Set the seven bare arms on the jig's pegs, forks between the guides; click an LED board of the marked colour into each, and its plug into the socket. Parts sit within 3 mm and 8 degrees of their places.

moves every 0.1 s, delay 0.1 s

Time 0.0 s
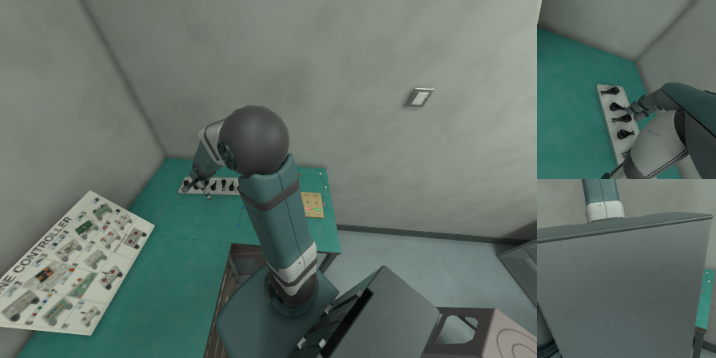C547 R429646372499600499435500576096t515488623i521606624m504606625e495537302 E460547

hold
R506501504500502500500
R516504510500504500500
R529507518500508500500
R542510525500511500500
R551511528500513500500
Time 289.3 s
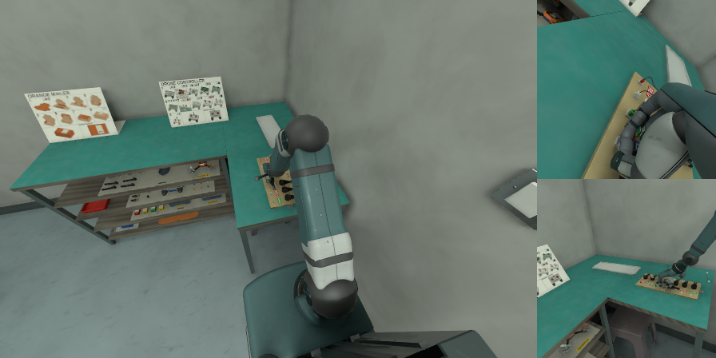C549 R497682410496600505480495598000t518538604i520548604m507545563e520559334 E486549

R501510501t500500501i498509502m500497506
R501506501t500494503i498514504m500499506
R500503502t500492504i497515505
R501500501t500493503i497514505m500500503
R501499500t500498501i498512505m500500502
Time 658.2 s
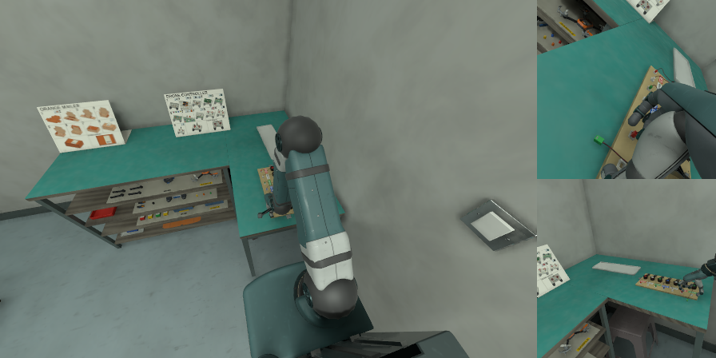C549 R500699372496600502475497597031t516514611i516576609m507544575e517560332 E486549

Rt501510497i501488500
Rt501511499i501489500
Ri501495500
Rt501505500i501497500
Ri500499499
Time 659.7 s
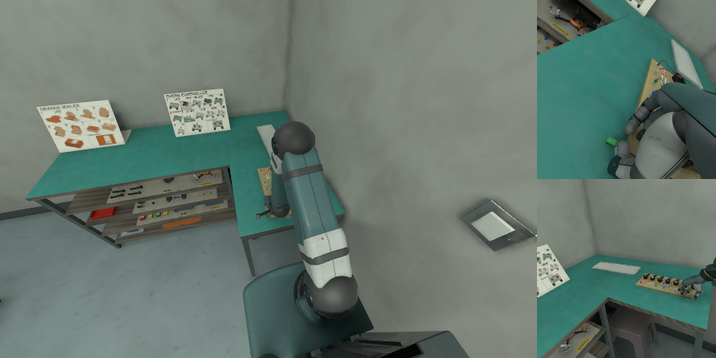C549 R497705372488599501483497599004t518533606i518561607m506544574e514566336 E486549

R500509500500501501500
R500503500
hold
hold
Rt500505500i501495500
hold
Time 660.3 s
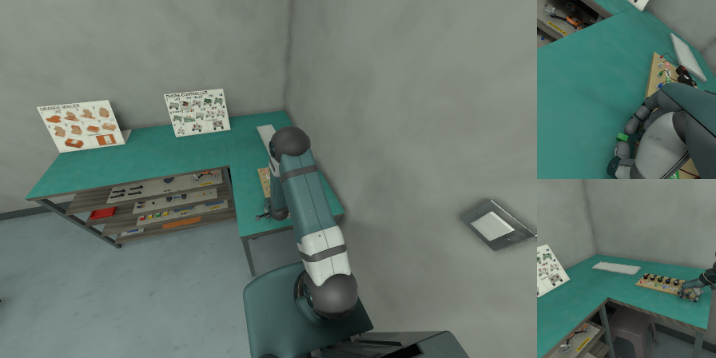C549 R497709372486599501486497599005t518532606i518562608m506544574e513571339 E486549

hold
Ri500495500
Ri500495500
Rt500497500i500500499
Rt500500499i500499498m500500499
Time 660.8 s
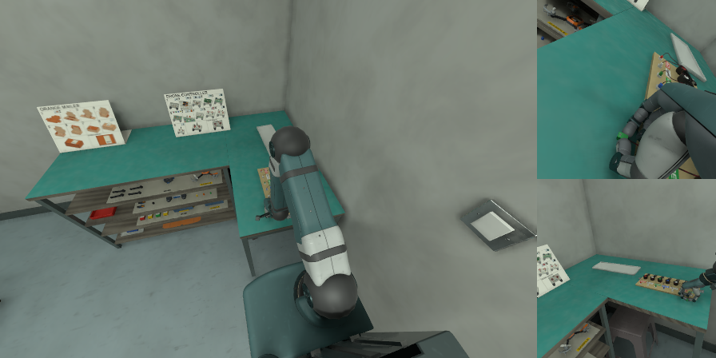C549 R497709372486599501486497599000t518536606i519555608m506544574e513570339 E486549

Rt501503498i501497498m500500497
Ri501496498
Rt500504498i501495498m500500497
Rt500505498m500500497
Rm500500497
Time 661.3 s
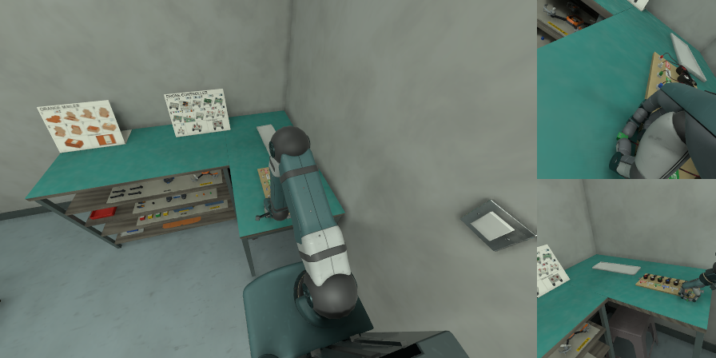C549 R497709372486599501486497599000t518536605i519554607m506544571e513571339 E486549

Rm500500497
R500498500i501495498m500500497
R500492500m500500497
R501486500500499499500
R506486501502495495500m500500497
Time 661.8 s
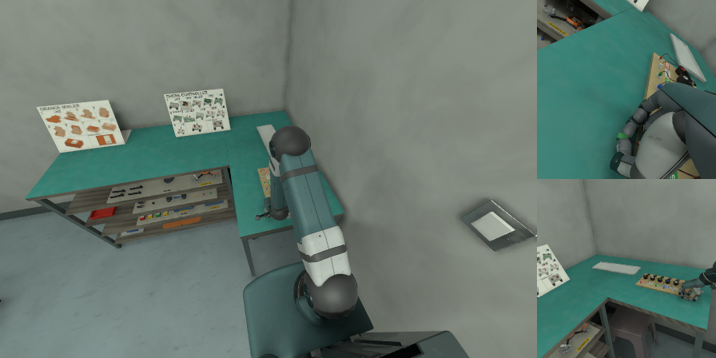C549 R497708372486599501486497599000t518536605i519554607m506544567e513569338 E486549

R512490502503490490500
R518494503505485486500
R521498503506482483500m500501498
R522500503506482482500
R521501502505484484500
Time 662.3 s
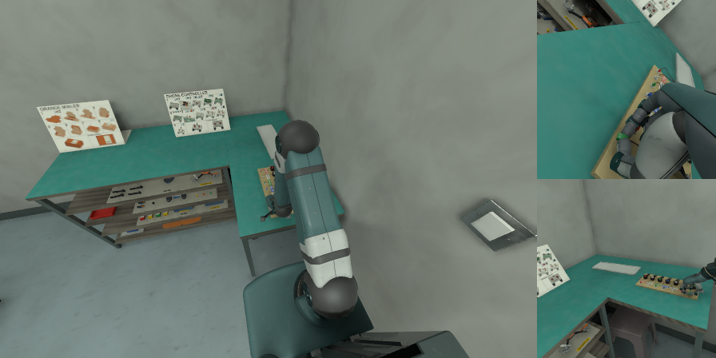C549 R505703374508599508462495592000t518536605i520554607m506544563e518565336 E486549

R514505501503489489500
R507507500502494494500
R503506500
hold
hold
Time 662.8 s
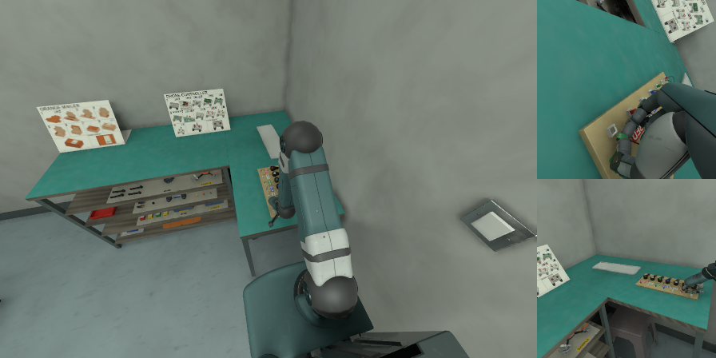C549 R511706374520597515449497586000t518536605i520554607m506545562e520567338 E486549

hold
R499500500499501501500
R498500499498502502500t501504499i500496498
R498500499498505504500t501503499
R499500499497508506500i500497498
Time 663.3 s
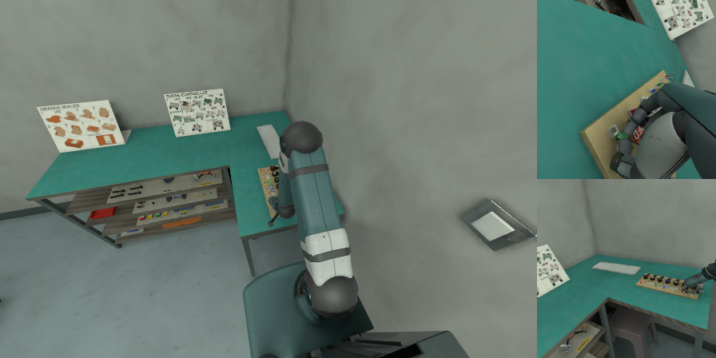C549 R510706374519597513451498587000t518536606i519554607m506545562e519566338 E486549

R499499498497510508500
R499499498497511508500m500500501
R499499498497511508500
R499499498497509507500
R499499499498505504500
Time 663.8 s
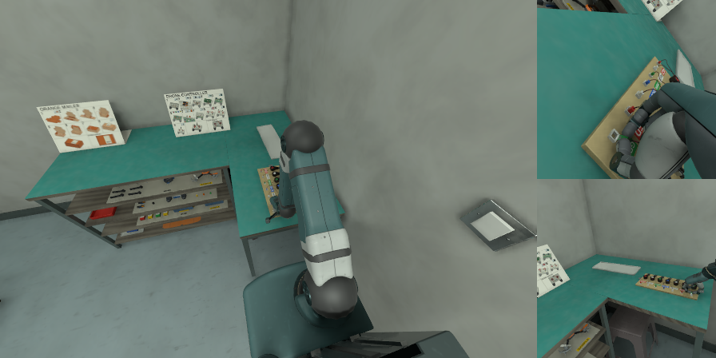C549 R509705373507600505468497595000t518536606i519554607m506545563e520566337 E486549

hold
R500500500t500503499i501497499m500500501
hold
hold
R501500500500501501500i500496498
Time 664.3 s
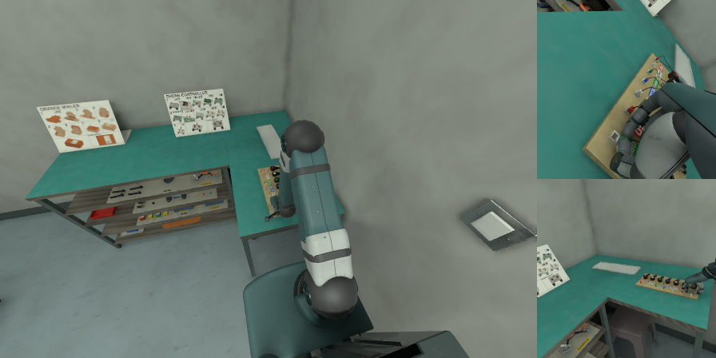C549 R509705373505600504471498596000t518536606i519555608m506545564e520565337 E486549

R502501499500502501500
R502502499500502501500
R502502500500502501500
R501501500500502501500
hold
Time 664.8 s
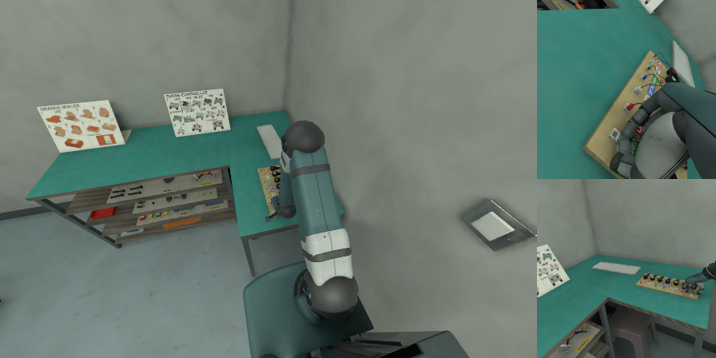C549 R510706373503600504474497597000t518536606i519554608m506545564e521566338 E486549

hold
hold
Rt500502499i500498499
Rt500501500i500499500
Rt500498500i500502500
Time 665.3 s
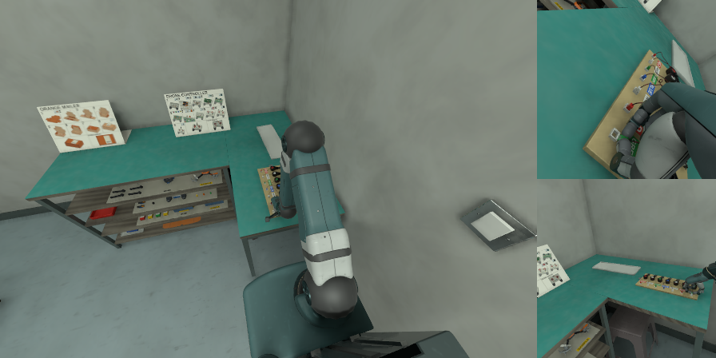C549 R510706373503600504475497597000t518536606i519555608m506545564e521566338 E486549

Rt500495501i499504500
Rt500495500i499505500
Ri499505500
Rt500500499m500499505
Rt500501500i500502500m500500506
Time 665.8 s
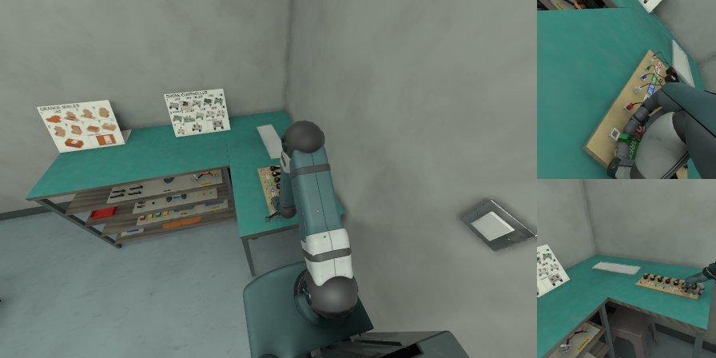C549 R510706373503600504475497597006t518531606i518561608m506544565e521566338 E486549

Rm500500506
Ri500501500m500500502
Rm500500502
Rm500500502
hold
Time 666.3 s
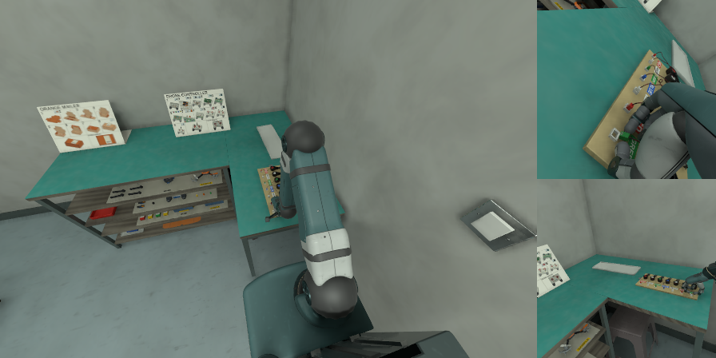C549 R510706373503600504475497597006t517532606i518562608m506544571e521566338 E486549

Rm500500502
Rm500500502
R498496500
R495490499500499500500m500500502
R492482497499498500500
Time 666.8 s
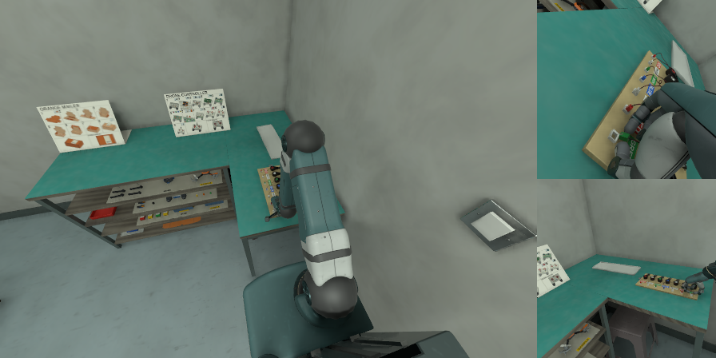C549 R509705373502600504474497597006t517532606i518562608m506544573e521566337 E486549

R491475497499498500500
R491472497498498500500
R493473498
R495480499498499500500
hold
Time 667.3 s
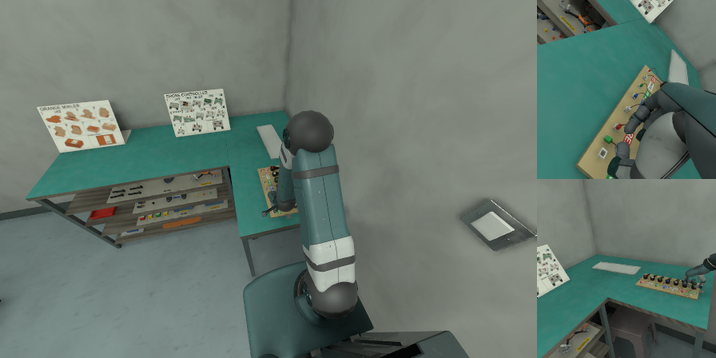C549 R505691371502600501471500596006t517532606i518562608m506544574e521553326 E486549

hold
R500500500
hold
Rt500499501i499501502
Rt501492509i498510511
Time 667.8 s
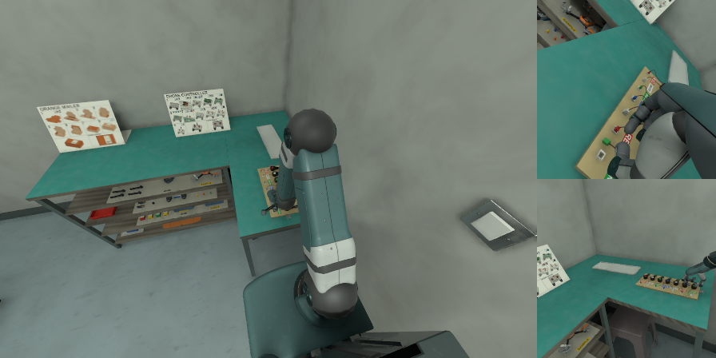C549 R505691371503600500471500596006t517532606i518562608m506544574e521552325 E486549

Rt501480517i497526517
Rt499464516i497535513
Rt500465508i500529505
Rt498476501i501517499
Rt498488498i501508498
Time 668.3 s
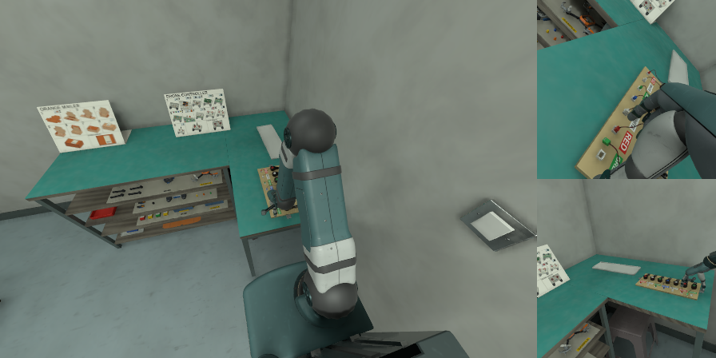C549 R505691371503600500471500596065t518492624i515602625m506544574e521552325 E486549

hold
hold
hold
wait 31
R500500501500501501500t499513501i500485502
R500500501500502501500t499517501i500481502
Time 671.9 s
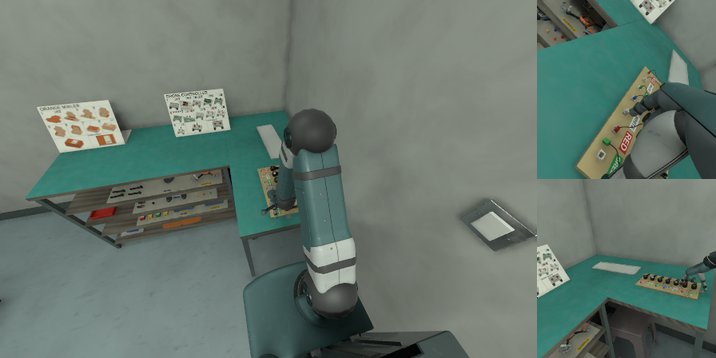C549 R505691371502600500472500596068t516490624i515603624m506544574e521552325 E486549

R500500501500502502500
R500501502500503502500t500512500i500488500
R500501502500504503500t500514500i500488500
R500501502501505503500t500515500i500488500
R500501502501505504500t500512500i500488500
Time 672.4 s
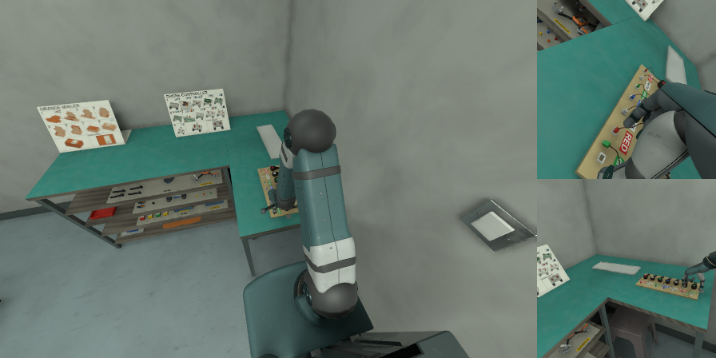C549 R505691372498600501478499597032t515514624i515578625m506544574e521553326 E486549

R501501503500505504500t500509500i500488500
R501501503500506504500t500508500i500488500
R500501503500506504500t500509500i500495500
R500501503500506504500t500510500i500494500
R500501503500505504500t501503499i501493498m500500499
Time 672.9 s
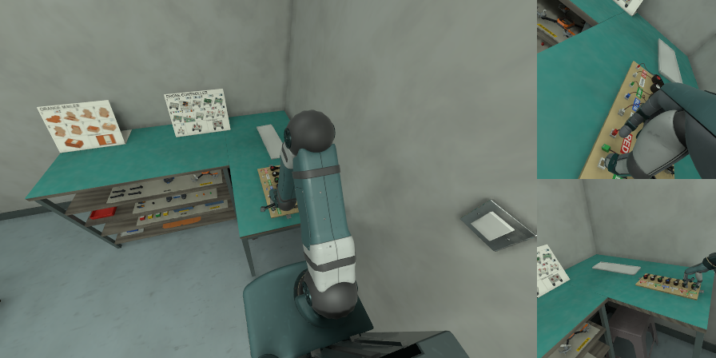C549 R504692373491600501487498599013t515526624i515565626m506544574e521554327 E486549

R501501502500505504500t502517495i503478493m500500497
R501501502500505504500t501504499i501495499m500500499
R500501502501505504500t501516495i502487495m500500498
R500501503501504503500t499496501i499506502m500500502
R500501502500504503500t500507498i501495498m500500499
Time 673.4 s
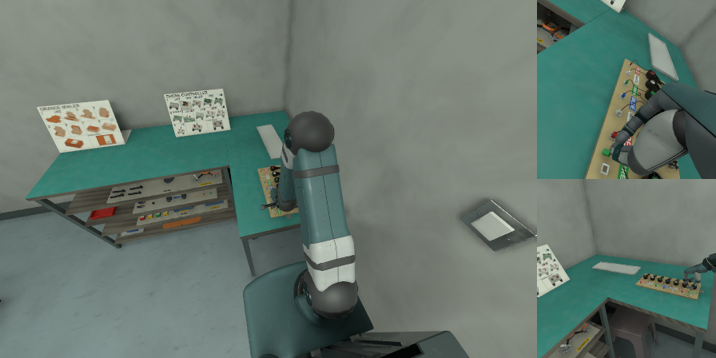C549 R504692375484599503496496600000t516539621i517551622m506544572e521555328 E486549

R500501502500503503500t499493503i498510504m500500502
R500501501500503502500i498509503
R500500501500502502500
hold
R500500500500501501500
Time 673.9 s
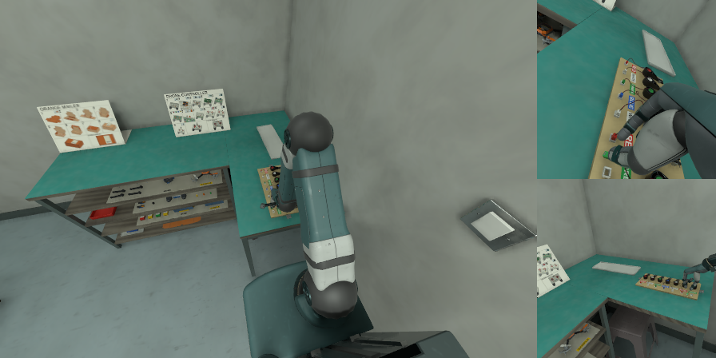C549 R504693375480598504502497600004t515533624i515560625m506544574e521556329 E486549

Ri500501500
hold
hold
R504506500500504503500
R506513500501508506500
R507515499501508506500
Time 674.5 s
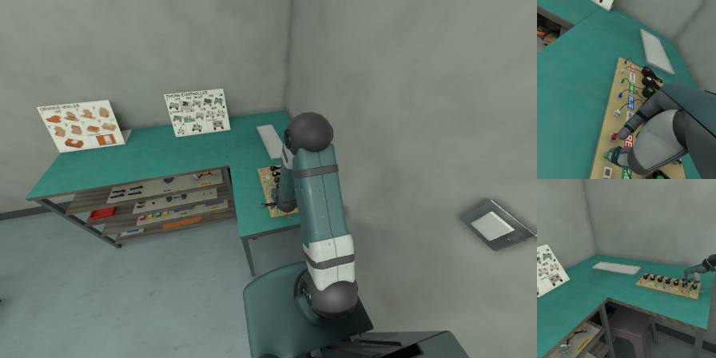C549 R505694376477597505507497600005t515532624i516561625m506544574e522559332 E486549

R506513499500506504500
R504510499
R503508499500502501500
R502505500
hold
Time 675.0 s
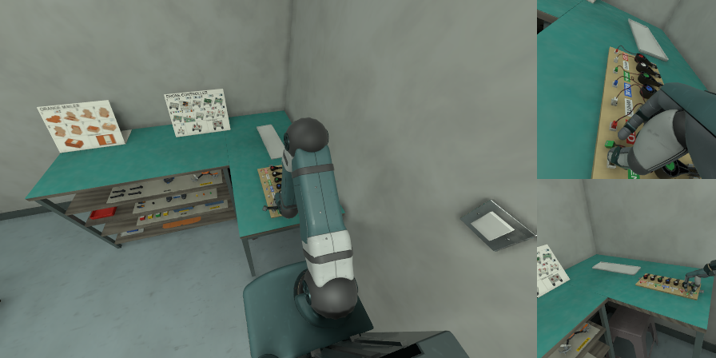C549 R507700375472596507514497599005t515532624i516561625m506544574e522563336 E486549

hold
hold
Rt500506500i500495500
hold
Ri501495500
Rt500505500i501494500
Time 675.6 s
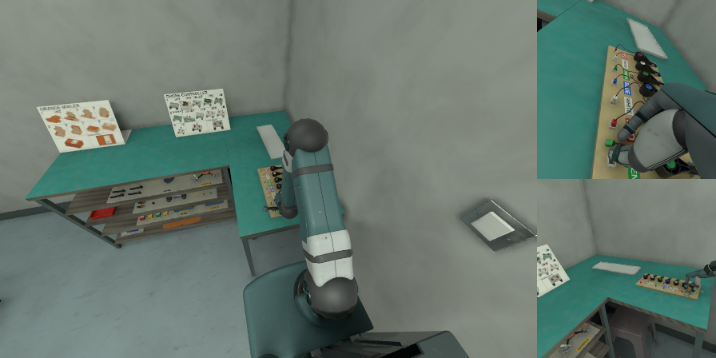C549 R507700375472596507515497599000t515536625i516558626m506544574e522564336 E486549

Rt500505500
Rt500505500i501495500
Rt500504499i500495499
Rt500508497i501491497m500500497
Rt501509497i502490497
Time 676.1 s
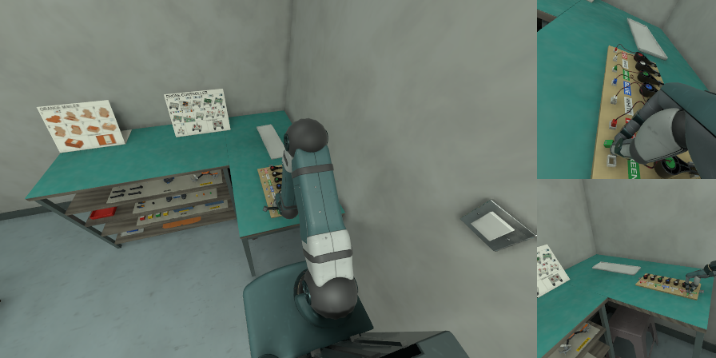C549 R507700375472596507515497599000t515541625i516552626m506544574e522564336 E486549

Rm500500497
Rm500500497
Rm500500497
Rt500509497i500491497m500500497
Rm500500497
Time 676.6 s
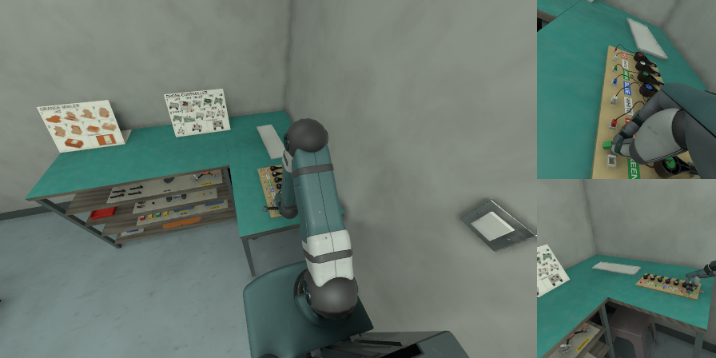C549 R507700375472596507515497599000t516541625i518551626m506544569e522564336 E486549

R500499500m500500497
R500498500m500500497
R500497500m500500497
R501497500m500500497
R501497500m500501498
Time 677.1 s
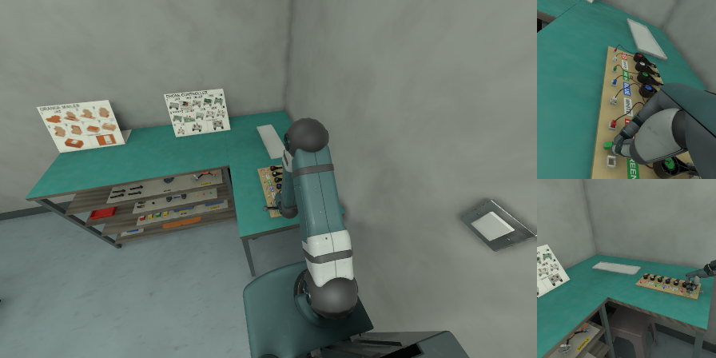C549 R507700375472596507515497599000t515542625i517551625m507544565e522563336 E486549

R501497500m500501498
R501498500
hold
hold
R501499500500499499500
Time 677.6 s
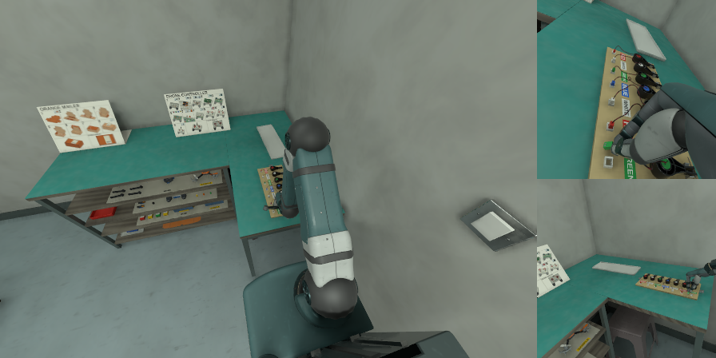C549 R507699375473596507515497599000t515542625i517551625m506545562e522562335 E486549

R506499499500495494500
R510500498499490489500
R510501495499487488500
R507502493499488489500
R504502494500493493500
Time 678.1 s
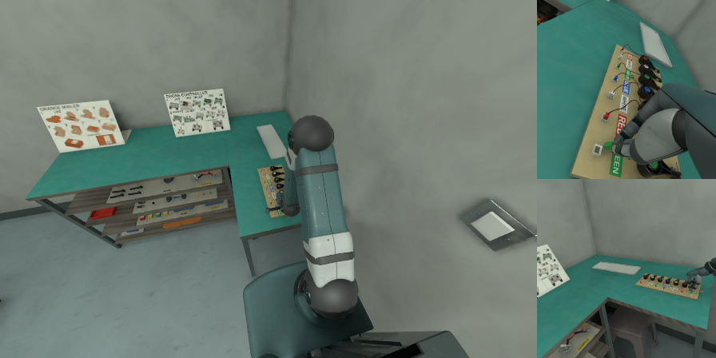C549 R511699374486599504500496600000t515542625i517551625m506545562e524561334 E486549

R501501498500497498500
hold
hold
R498498499504493495500
R495495499509485490500
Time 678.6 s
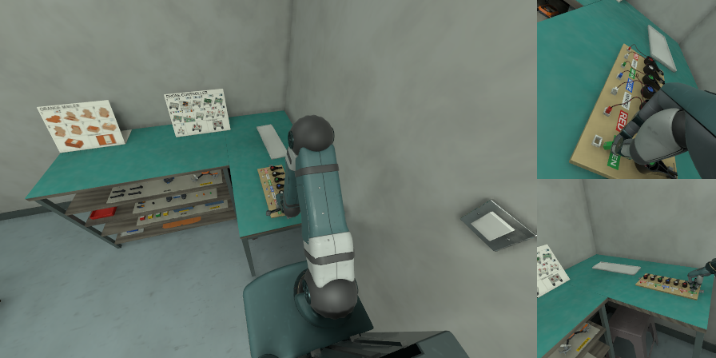C549 R512699373492600505491495599000t515542625i517551625m506545562e524561334 E486549

R491495497514477485500
R488496495517474482500
R488497494517476483500
R490499495513483487500
R494500497507491493500
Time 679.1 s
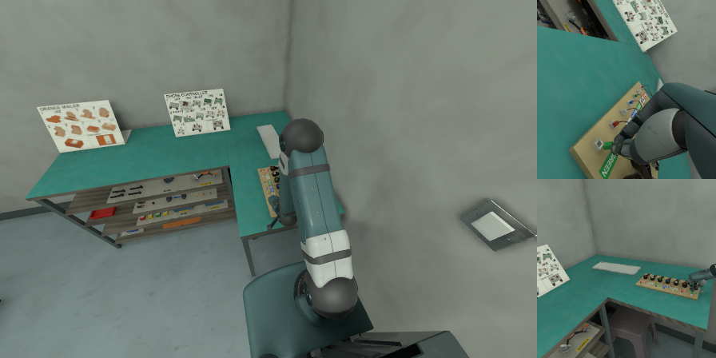C549 R508697371512594532450478584000t515541625i517551625m506545562e518565336 E486549

hold
hold
R500500500500500500500
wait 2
R500501499501501502500
R500501499502502503500
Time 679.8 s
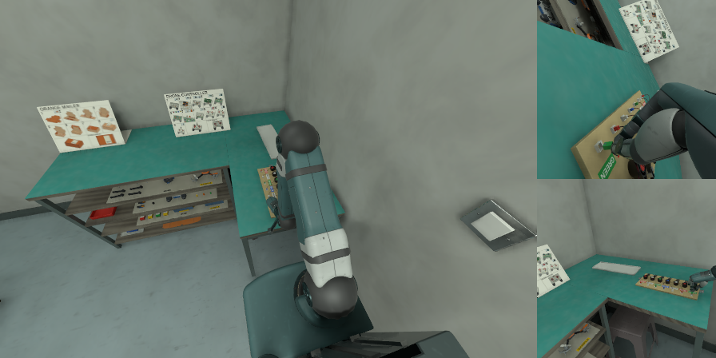C549 R507697371513593535447477582000t515541625i517551625m506545562e517565336 E486549

R501502500502502503500
R501502500501502503500
R501502500500503504500
R501502500500503504500
R500502500500502503500
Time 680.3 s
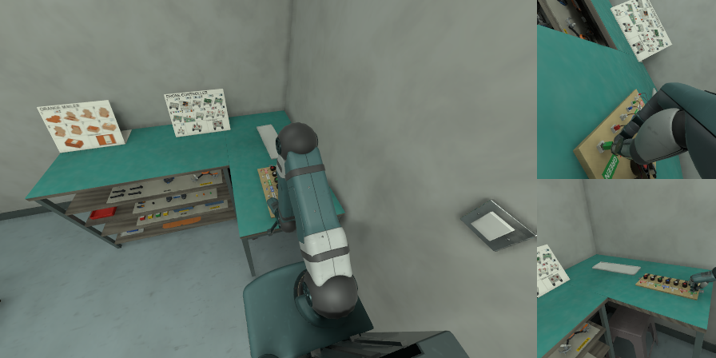C549 R507698371509593536453472584000t515541625i517551625m507545562e517568338 E486549

R500501500500502502500
hold
R500500500
hold
hold
R500500500499501501500
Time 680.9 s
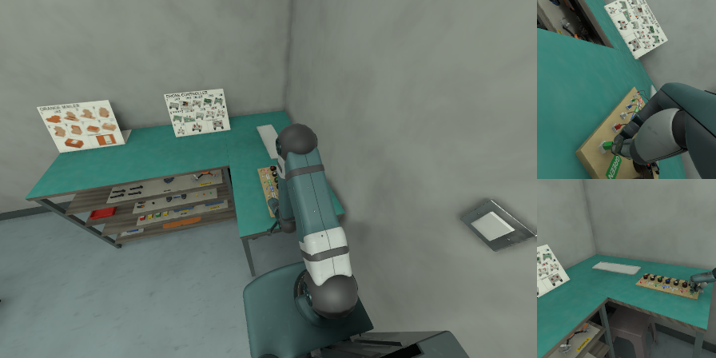C549 R507698371507593536456471585000t515541625i517551625m507545562e517569339 E486549

R499500500498502503500
R498500500498502503500
R498500499499502503500t501508497i501493497
R499501499499503504500t501506498i501495498m500499502
R499501500498503504500t501505499m500499503
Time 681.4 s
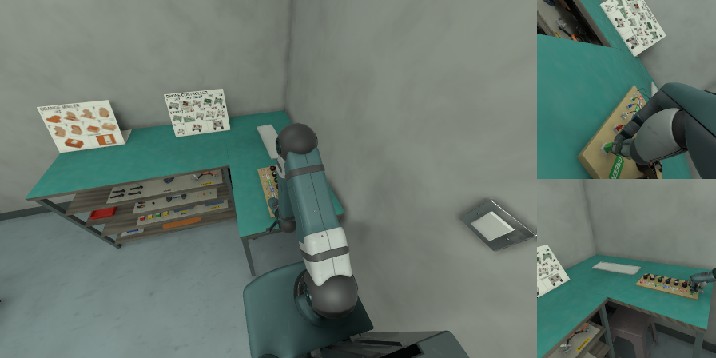C549 R506698371503594533461471587000t515542624i517552626m507545563e517569339 E486549

R499501500499503504500m500499504
R499502500499502503500
Rt502506498i501493498
Rt502505498i501494498
hold
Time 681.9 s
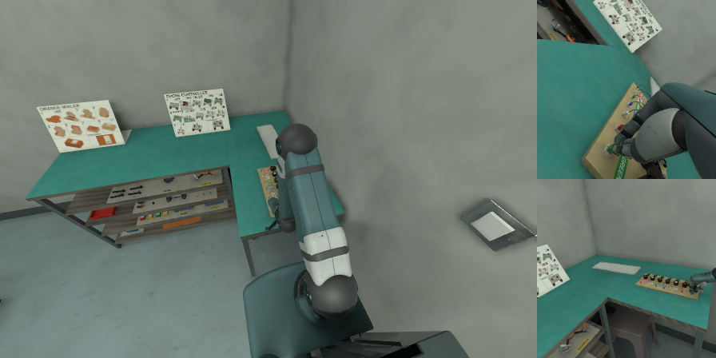C549 R506699371501595531465471589000t514542624i517551626m506544567e517569339 E486549

Rt502505499m500500501
Rt502505499i501495499
Rt501501499i500499499m500500502
Rt501495500i499505500m500500505
Rt501491500i498509500m500500506
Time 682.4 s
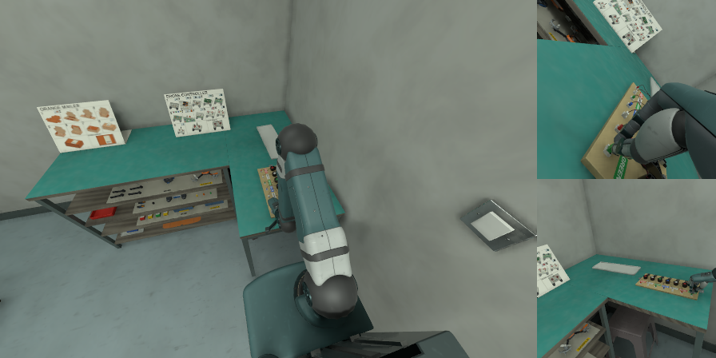C549 R506699371501595531465471589000t514541624i517552625m506544569e517569339 E486549

Rt502490500i499510500m500500505
Rt501493500i499507500
Rt500497500i499503500
Ri500501500
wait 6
R494495500492503504500
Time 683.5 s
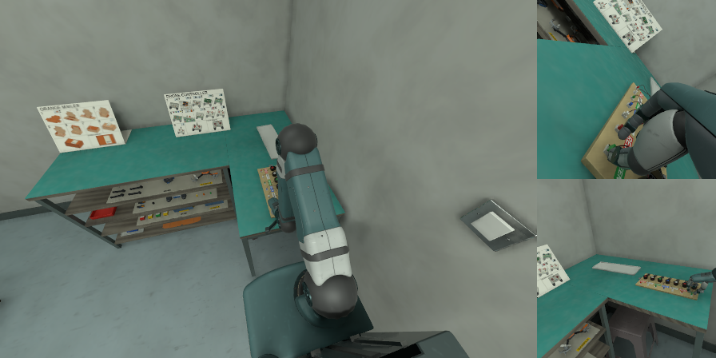C549 R506699371501595531465471589005t515532624i516562625m507544574e517569339 E486549

R489489500484506507500
R491481500480509507500
R496477501480510505500
R499483502486507503500
hold
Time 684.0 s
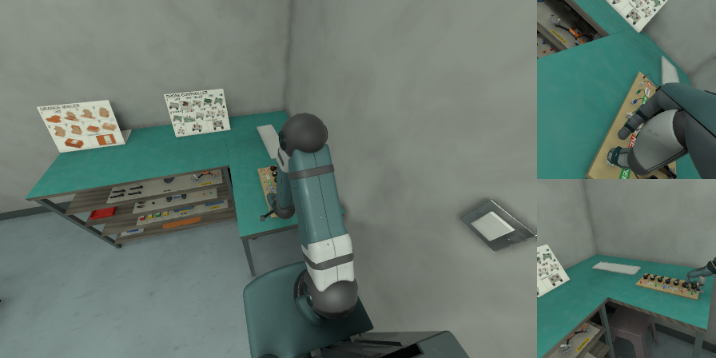C549 R502692370494600506477492597005t515532624i516562625m507544574e519555327 E486549

hold
hold
hold
R501500500500500500500t500496501i499506502
Rt500482503i499521503
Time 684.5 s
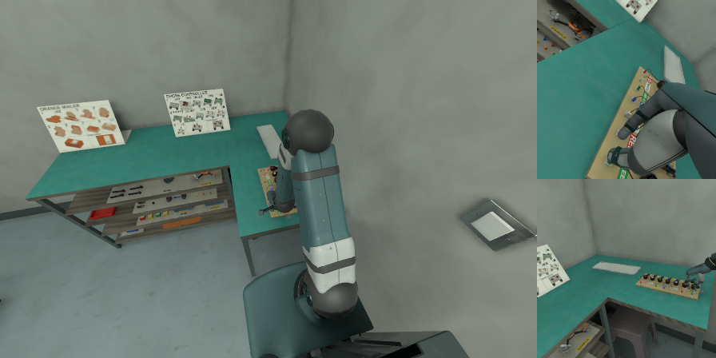C549 R502691370494600502480497598005t515532624i516562625m507544574e520553325 E486549

Rt500467501i499535500
Rt500462498i500536497
Rt501471496i501525496
hold
Rt500494498
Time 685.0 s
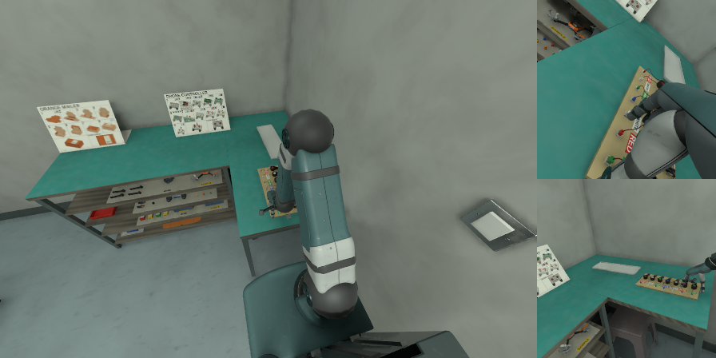C549 R503691370494600501480497598064t515494625i515602625m506544574e520553325 E486549

hold
Rt500505501i500493501
Rt500515501i500487501
Rt500516498i500488500
R500501500t500514495
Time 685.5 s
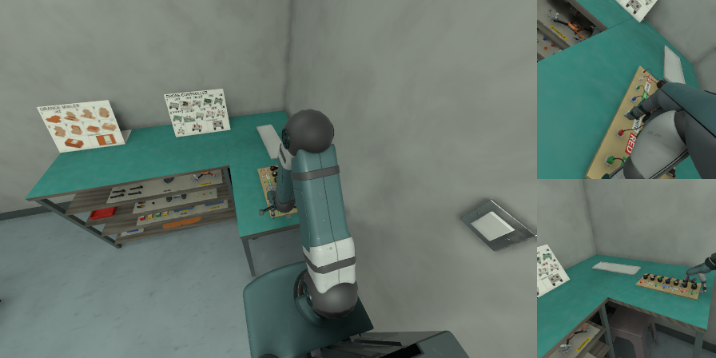C549 R502691370494600502480497598056t515497624i515593627m506544574e520553325 E486549

R500502500t500511489i500492489
R500502500t500511485i500488482
R500503500t501512487i501490484
R500503500500499499500t501513492i501491491
R500503501t501510497i501490498
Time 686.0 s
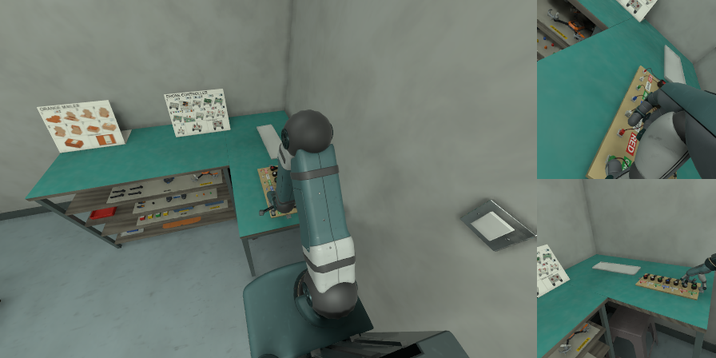C549 R502692370494600501480497598030t516515609i516578610m506544574e519554326 E486549

R500504501t501512499i501488499
R501505500t501507500i501489500
R501505500i501495500
R500505501500499499500t500502500i500496500
R500505501t499496499i500497499
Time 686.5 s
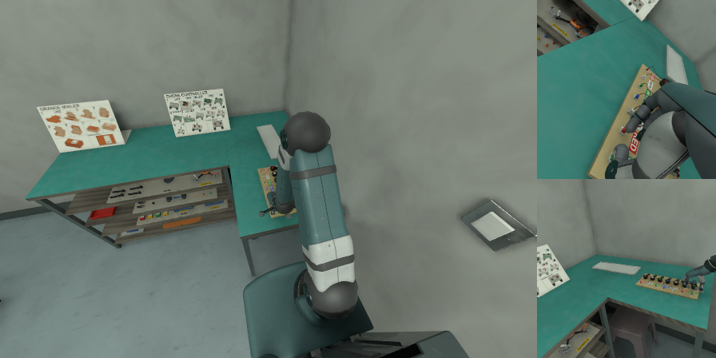C549 R503694370495600501479498598009t518530607i518564608m507544574e519556328 E486549

R500506500t500505496i502489495m500500498
R501506500t500502500i500499500m500500501
R501505500501499500500m500500501
R500505501501499499500t501501500i500500501m500500501
R500505501t500500501i499502501
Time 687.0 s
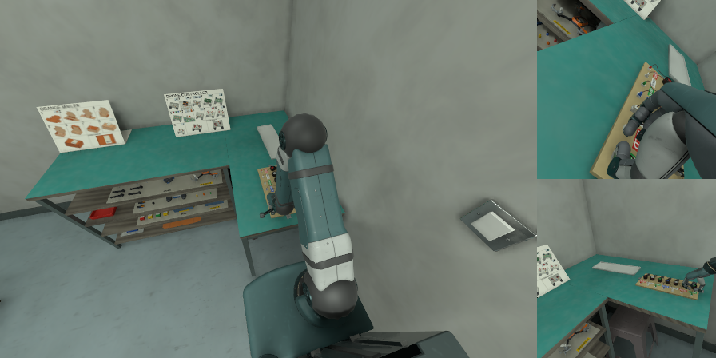C549 R503697370496600502477497597004t517532606i518560607m507544574e518559331 E486549

R500505501i500502501
R501505500
R501505500
R500504500500499499500
hold
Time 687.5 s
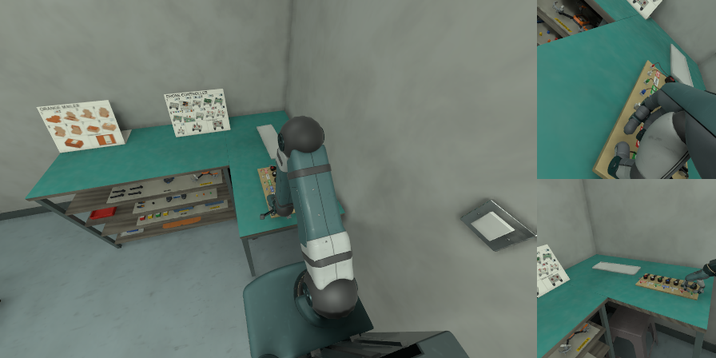C549 R503700371496600502477497597005t517532607i518562608m507544574e518560332 E486549

hold
R500500500
hold
R501501500
R504504501500501500500
R507507502500502500500
